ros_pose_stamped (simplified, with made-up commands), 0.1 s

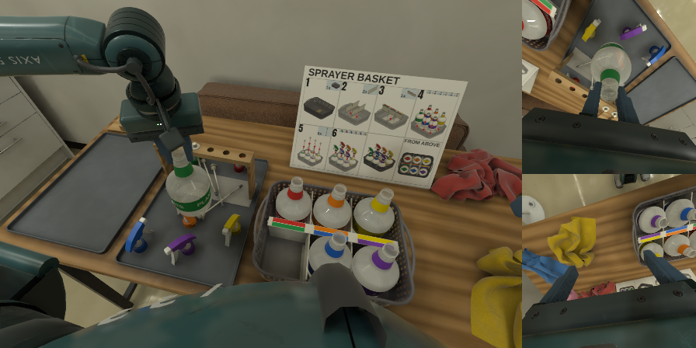R 363 -314 1119, 0 0 -100, 0 100 0, 110. L 389 254 1060, 15 8 -99, -46 89 1, 25. Base. Head 15 48. Camera 105 20 1377, 65 17 -74, 26 -97 0
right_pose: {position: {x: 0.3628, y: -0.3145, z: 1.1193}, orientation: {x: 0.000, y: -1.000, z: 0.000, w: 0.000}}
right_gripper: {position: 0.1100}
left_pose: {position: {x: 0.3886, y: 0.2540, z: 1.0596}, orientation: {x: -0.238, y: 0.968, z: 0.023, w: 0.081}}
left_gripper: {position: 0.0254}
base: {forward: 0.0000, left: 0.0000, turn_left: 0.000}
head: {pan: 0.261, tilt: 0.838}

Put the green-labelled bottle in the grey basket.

right_pose: {position: {x: 0.3629, y: -0.3146, z: 1.1192}, orientation: {x: 0.000, y: -1.000, z: 0.000, w: 0.000}}
left_pose: {position: {x: 0.3798, y: 0.1933, z: 1.0636}, orientation: {x: -0.207, y: 0.975, z: 0.016, w: 0.082}}
left_gripper: {position: 0.0198}
base: {forward: 0.0001, left: -0.0001, turn_left: 0.000}
